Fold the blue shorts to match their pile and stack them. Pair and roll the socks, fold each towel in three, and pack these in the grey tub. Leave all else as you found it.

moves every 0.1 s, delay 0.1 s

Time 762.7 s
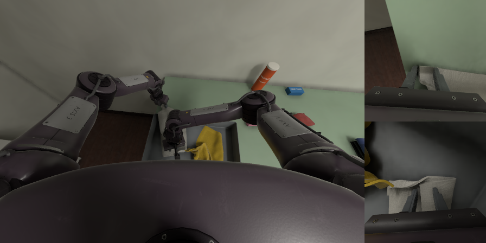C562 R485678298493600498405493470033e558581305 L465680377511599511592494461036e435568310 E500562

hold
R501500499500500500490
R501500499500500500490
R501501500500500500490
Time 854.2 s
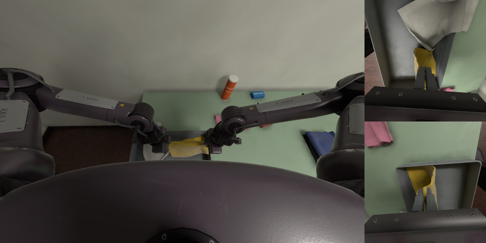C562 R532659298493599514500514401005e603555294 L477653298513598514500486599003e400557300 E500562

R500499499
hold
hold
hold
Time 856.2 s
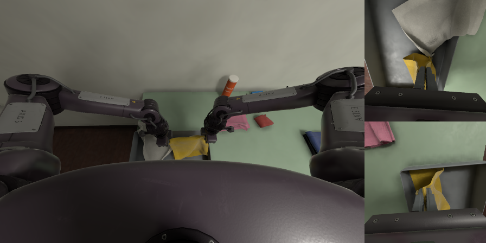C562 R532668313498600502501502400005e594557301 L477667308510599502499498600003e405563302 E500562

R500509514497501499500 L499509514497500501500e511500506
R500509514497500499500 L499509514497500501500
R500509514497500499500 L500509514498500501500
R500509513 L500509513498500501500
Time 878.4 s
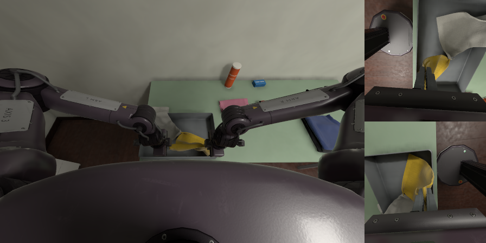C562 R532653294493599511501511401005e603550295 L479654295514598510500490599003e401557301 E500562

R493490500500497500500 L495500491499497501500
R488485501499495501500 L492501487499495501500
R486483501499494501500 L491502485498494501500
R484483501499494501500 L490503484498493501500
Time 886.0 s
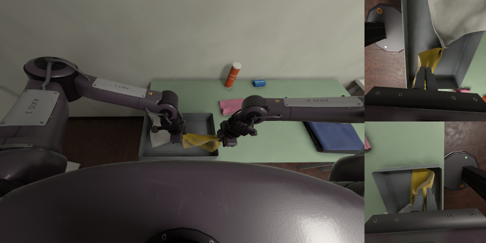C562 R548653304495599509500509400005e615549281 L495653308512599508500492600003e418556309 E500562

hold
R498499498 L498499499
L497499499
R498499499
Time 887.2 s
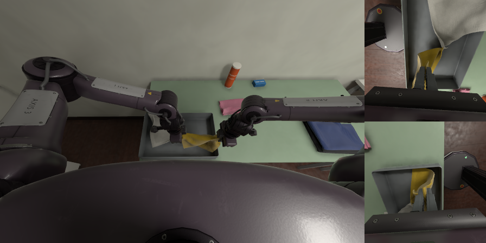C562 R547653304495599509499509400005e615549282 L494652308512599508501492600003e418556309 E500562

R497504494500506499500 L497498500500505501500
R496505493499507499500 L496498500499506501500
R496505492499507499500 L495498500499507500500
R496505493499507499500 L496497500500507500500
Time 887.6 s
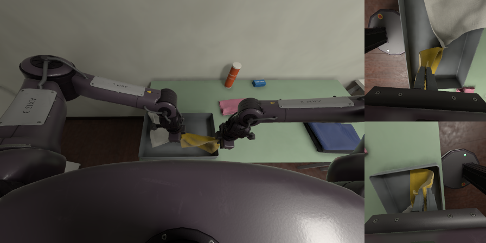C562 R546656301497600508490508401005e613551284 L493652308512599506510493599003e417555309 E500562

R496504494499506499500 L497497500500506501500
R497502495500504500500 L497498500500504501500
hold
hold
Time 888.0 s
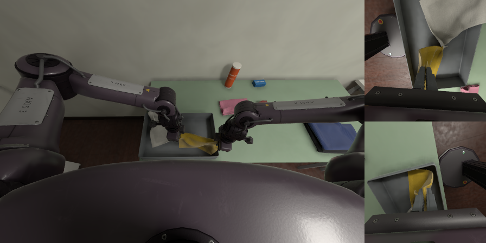C562 R545657299497600508484507402005e612552285 L492651309511599505516493598003e417554309 E500562

hold
hold
hold
hold
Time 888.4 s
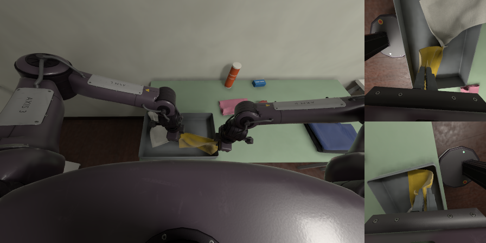C562 R545657299497600508484507402005e612552285 L492651309511599505516493598003e417554309 E500562

hold
hold
hold
hold
R499503499 L499504499
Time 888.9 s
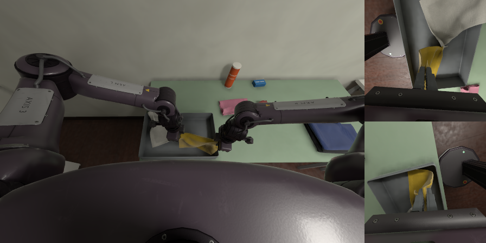C562 R545657299497600508484507402005e612552285 L492651309511599505516493598003e417554309 E500562

R499508499499500500500 L499509499499500500500
R499511499 L500513500
R499513500 L500515502499501499500
R499513502499500500500 L500515503499501499500e503506500
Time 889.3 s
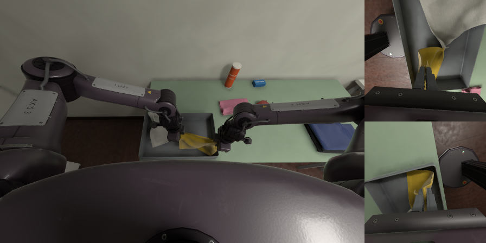C562 R545662300497600506484506401005e611555286 L493657309511599504516494599003e417557309 E500562

R500512503 L500513505499500500500
R500510506499501500500e493501507 L501511508
R501509510e492501507 L501511510
R502509514 L501510512499500500500
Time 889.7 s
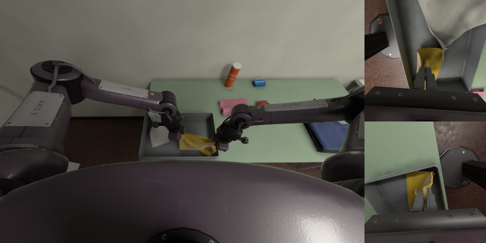C562 R546667303498600505484504401005e608556289 L493662313511599503516496599003e420559309 E500562

R502509514499500500500 L501510514
R502509513 L502509514
R501509513499500500500 L502509512499500500500
R501508513499500500500 L501509512
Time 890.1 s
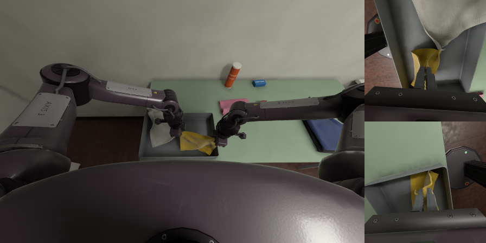C562 R547671309497600503484503401005e606558290 L494667319511599501516497599003e422561309 E500562

R501508513498500500500 L501509513498500501500
R501508513498501500500 L502508513
R502508513497501499500 L502508513498500501500
R502508513497500499500 L501508513497500501500
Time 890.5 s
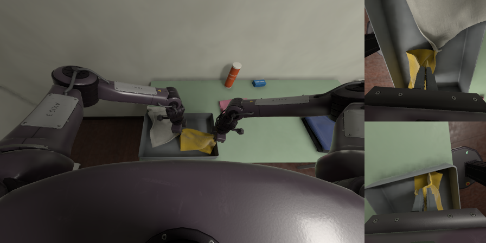C562 R548675316498600500484499401005e603559293 L495671325509600498516500599003e427564310 E500562

R502508513497500499500 L501508513497501501500
R501508513497500500500 L501508513498500501500
R501508513498500500500 L502508512498500502500
R501508512498500499500 L501509512
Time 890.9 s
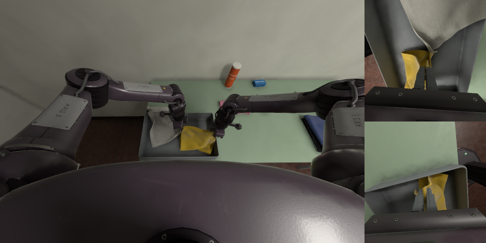C562 R549679322498600496484495401005e599562296 L497675332507600494516505599003e434566310 E500562

R501509511498500499500 L501509511499500501500
R501510510e487504508 L500510510
R501511509 L500511510
R501512509502500500500 L500512508501500500500
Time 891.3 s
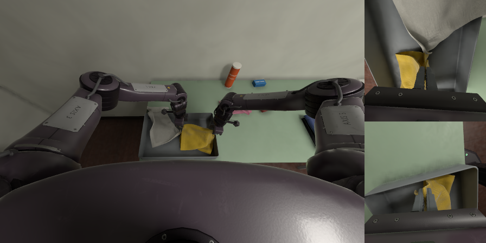C562 R549684327499600494484494401005e594564299 L497680337506600493516506599003e440569310 E500562

R501513507503501499500 L501512507504500500500
R501511504504501499500 L500511505505500499500e506504499
R500507502504500499500 L500508502504500499500
R499503501 L499503501
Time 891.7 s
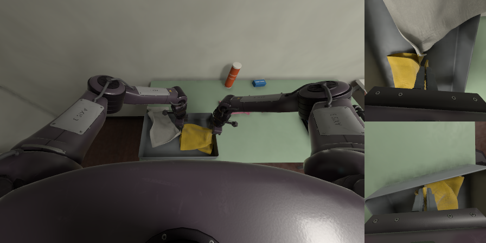C562 R550689329500600499484499401005e592567299 L498685340507600498516501599003e442571309 E500562

R499500500501500500500
L499499499
hold
hold
hold
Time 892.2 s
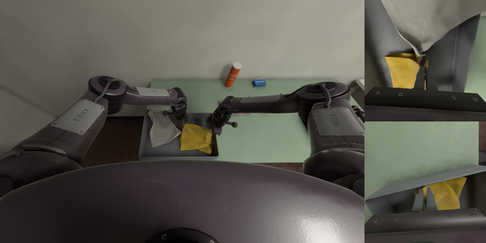C562 R550690330500600500484500401005e593567299 L498685340507600498516501599003e442571309 E500562

hold
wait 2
R499499501499500500500 L498499500
R498498504498499500500 L497499500499499500500
R498497507497498500500 L497499501499498500500
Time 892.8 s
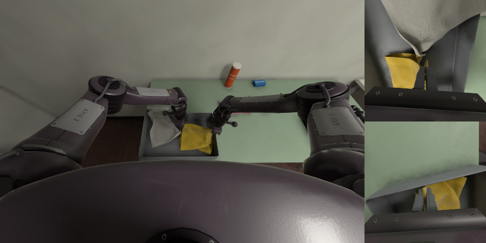C562 R550690331500600498485498401005e591567299 L497685340507600498515501599003e442571309 E500562

R498497510497498500500 L497499501499498500500
R497497510497498500500 L497498501498498500500
R498496509496498500500 L497498501498498500500
R498496510496497501500 L497499501498498500500
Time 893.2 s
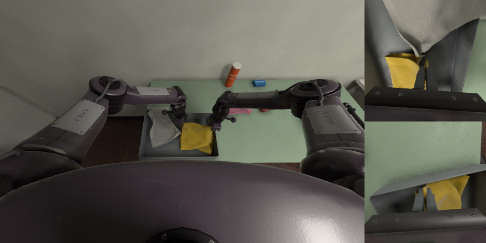C562 R549689336500600493488493401005e587567302 L497685341507600496512503599003e442571309 E500562

R498497510496498501500 L497499500498498500500
R498497509496498500500 L496498501498498500500
R498497509496497500500 L496498501498497500500
R498496509496497500500 L496499501498497501500
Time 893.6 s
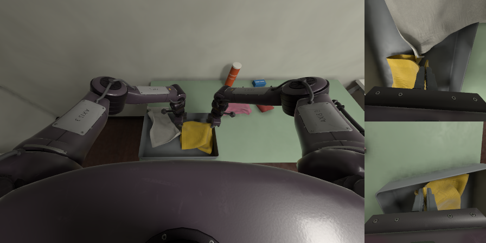C562 R549688341499599487492487401005e581567304 L496685342507600493508507599003e443572309 E500562

R497496509497498500500 L497499501499498501500
R498497507498498500500 L498499500499499500500
R499498504498499501500 L498498499499499500500
R499498501
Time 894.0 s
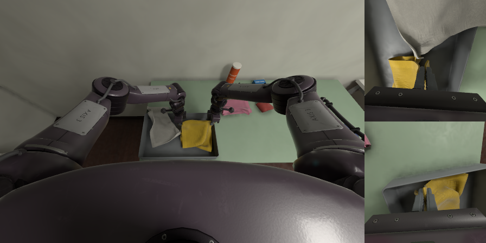C562 R548687344499599483495483402005e576568306 L495685343506599491506508599003e444572308 E500562

hold
hold
hold
hold
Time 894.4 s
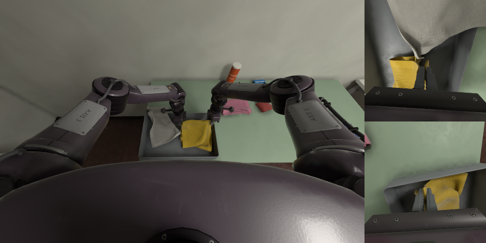C562 R548687344499599483494483402005e576568306 L495685343506599491506508599003e444572309 E500562

R500499498
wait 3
R499493496501499500500 L498493496501499499500
R498486493503499500500 L497486494
R498479491504498500500 L496479493502498500500
R498475490505498500500e518481497 L497474491502498500500
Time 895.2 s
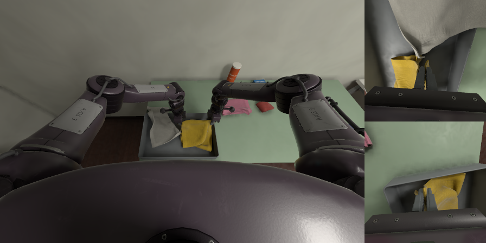C562 R548683342499599486495486401005e583564304 L494681341507599493505507600003e438568309 E500562

R497473490505498500500 L497472493503498499500
R497474491505498500500 L496473494503498499500
R497474493505498500500 L496473495502498499500
R497474495505499501500 L496473496502498499500
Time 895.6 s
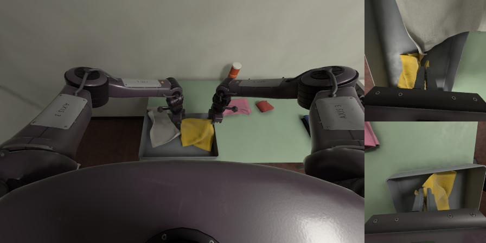C562 R547672339499600494498494400005e591556302 L493669339508600498502502600003e429562310 E500562

R497474496504499501500 L497473497503499499500
R497474497504499501500 L497473497503499499500
R497474498504499501500 L497473498502499498500e490486500
R498474498504499501500e508486494 L497473499502499498500e489484499
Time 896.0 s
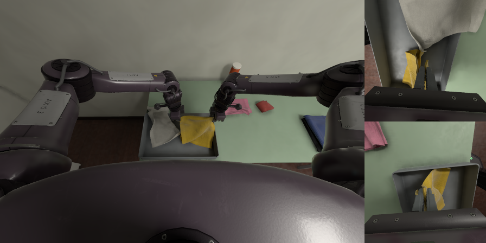C562 R546661338498600501500501400005e598550298 L492657338510599502500498600003e423556310 E500562

R498474499503499502500e508485494 L498473500503500499500
R498474501503500502500 L497473501503500499500
R498473503503500501500 L498474503502500498500
R498474503503500501500 L497474504502499498500
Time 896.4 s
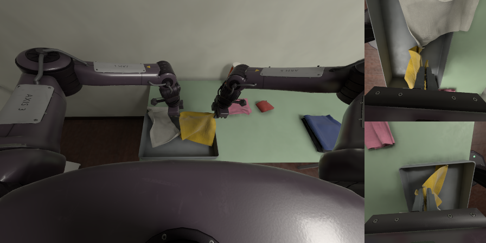C562 R545649339495600506500506400005e602544295 L491646339512599506500494600003e418549309 E500562

R498474505503500502500 L498473506503500499500
R498474507503499502500 L497474508503500499500
R498474508503499501500 L498474509502500498500
R498473509503500501500 L498474510502500498500
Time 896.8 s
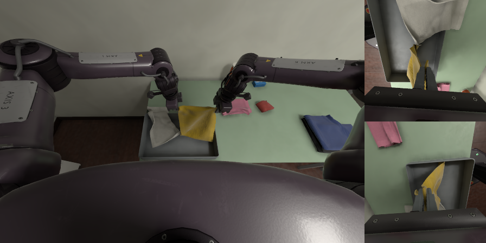C562 R545638342493599510501510400005e604540293 L490634343514599509500490600003e415544308 E500562

R498474510502500502500e500488498 L498473512503500498500
R498475511502500502500 L498475512503500498500
R499480509502500501500 L498480510e500489499
R499485507 L498486507501500499500
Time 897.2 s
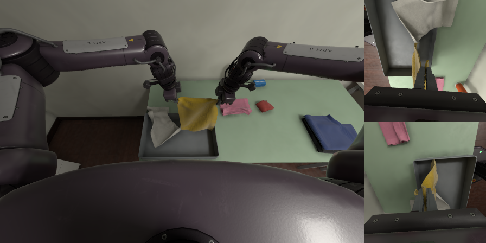C562 R544627347490599513500513401005e605535291 L490623348517598513499487599003e413539307 E500562

L499492502
R499497500501500500500 L499497500501500500500
hold
hold
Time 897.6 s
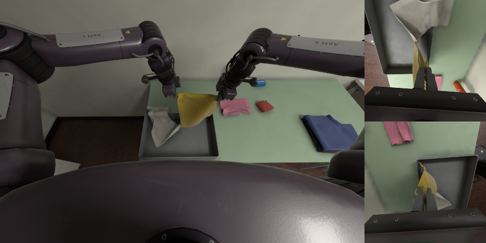C562 R544625348490599513500513401005e604534291 L490621350518598513500486599003e413538306 E500562

hold
hold
hold
hold
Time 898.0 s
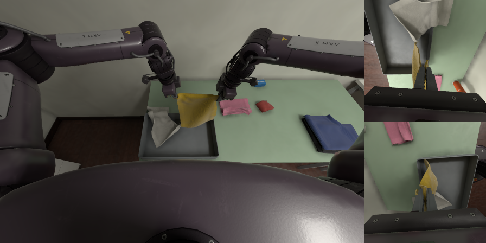C562 R544625348490599514500514401005e604534291 L490621350518598514500486599003e413538307 E500562

hold
hold
hold
hold
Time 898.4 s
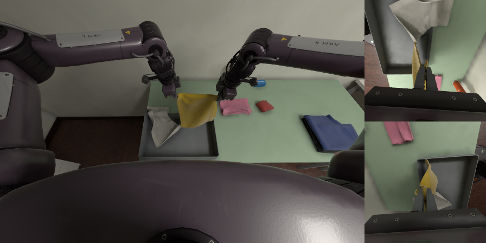C562 R544625348490599514500514401005e604534291 L490621350518598513500486599003e413538307 E500562

hold
hold
hold
hold
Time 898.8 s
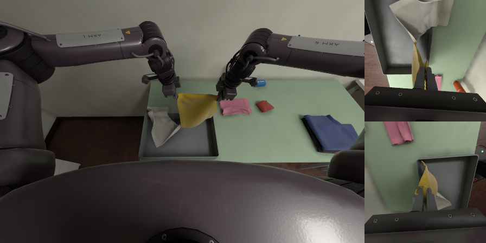C562 R544625348490599514500514401005e604534291 L490621350518598513500486599003e413538307 E500562

hold
hold
hold
hold
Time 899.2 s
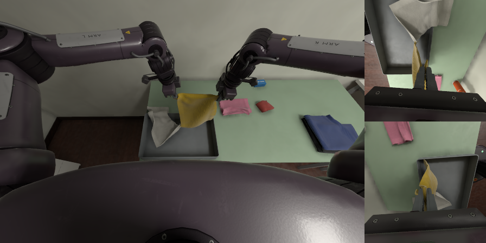C562 R544625348490599514500514401005e604534291 L490621350518598513500486599003e413538307 E500562

hold
hold
hold
hold
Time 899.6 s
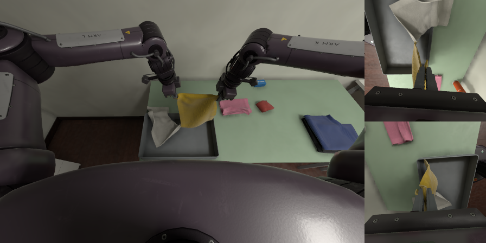C562 R544625348490599514500514401005e604534291 L490621350518598513500486599003e413538307 E500562

hold
hold
hold
hold
